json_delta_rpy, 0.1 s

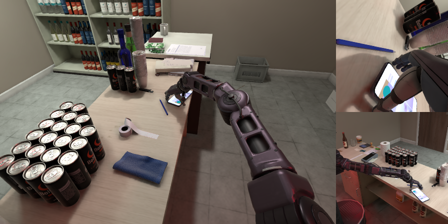R 387 -745 14, -8 -29 -95, 94 -33 2, 81, tips 12 -11 103, 18 89 104, 3 90 105, -10 90 102, -23 88 86. Camera 247 -12 536, 19 -76 -62, -97 -22 -2

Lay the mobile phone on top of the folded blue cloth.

{}
